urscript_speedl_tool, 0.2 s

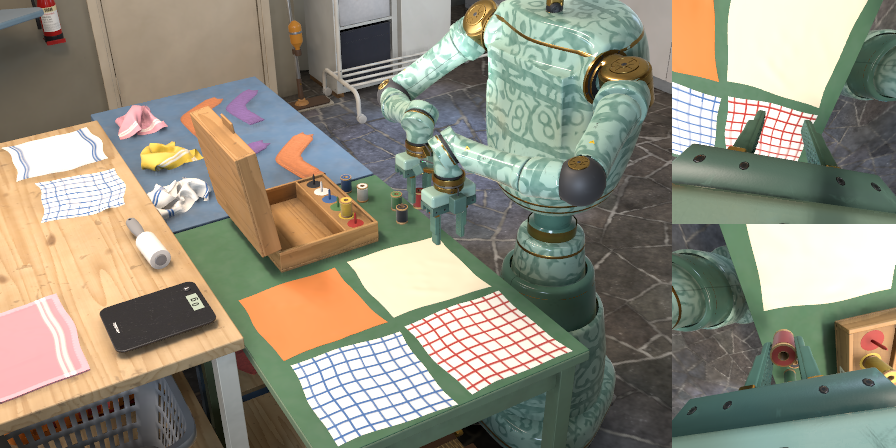R 150 1056 1836, -1 100 -2, -89 -2 -45, 30. L 191 998 1561, 1 100 0, 89 -1 46, 51. Base. Camera 1966, -3 52 85, 100 5 0

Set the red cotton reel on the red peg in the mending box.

speedl(in_tool([-0.025, 0.068, -0.147, 0.00, 0.00, 0.00]), a=5) # right
rq_move(209) # right
speedl(in_tool([0.000, 0.000, 0.000, 0.00, 0.00, 0.00]), a=5) # left
rq_move(137) # left
set_base([0.000, 0.000, 0.00])
